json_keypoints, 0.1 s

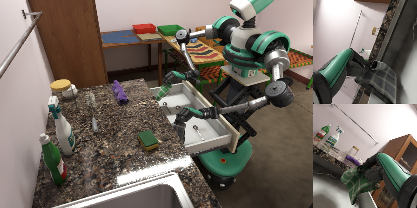R 508 -84 177, 82 1 -57, 57 2 82, 0, tips 15 49 120, 23 60 127, 4 57 126, -13 49 122, -28 51 109. L 575 250 132, 86 29 -42, -51 48 -71, 0, tips 15 -41 125, 22 -53 126, 1 -50 126, -13 -47 122, -27 -49 109. Base. Camera 941 994 826, -26 -78 -57, -95 32 -1
{"right": {"points": [409.5, -84.7, 244.8, 502.8, -84.0, 168.7, 514.1, -83.6, 185.2], "thumb": [15.4, 49.4, 119.9], "index": [23.0, 59.6, 126.7], "middle": [3.7, 56.9, 125.9], "ring": [-12.9, 49.2, 121.9], "little": [-28.0, 51.1, 109.3]}, "left": {"points": [472.0, 215.5, 182.4, 570.2, 255.2, 125.0, 580.4, 245.6, 139.3], "thumb": [14.7, -41.3, 125.0], "index": [22.0, -52.8, 126.4], "middle": [1.5, -49.7, 126.1], "ring": [-12.8, -46.8, 121.7], "little": [-27.1, -48.8, 109.3]}, "base": [0.0, 0.0, 0.000]}

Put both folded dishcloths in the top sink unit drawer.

{"right": {"points": [409.5, -84.8, 244.7, 502.8, -84.0, 168.6, 514.1, -83.7, 185.1], "thumb": [19.7, 73.6, 105.2], "index": [19.6, 34.6, 115.8], "middle": [4.8, 44.7, 120.3], "ring": [-12.9, 49.1, 121.9]}, "left": {"points": [470.6, 205.6, 172.6, 567.1, 246.9, 113.5, 577.7, 237.5, 127.6], "thumb": [20.1, -81.4, 102.2], "index": [19.0, -28.8, 114.4], "middle": [5.5, -37.1, 119.0], "little": [-27.1, -48.7, 109.3]}, "base": [-0.1, 0.0, 0.000]}
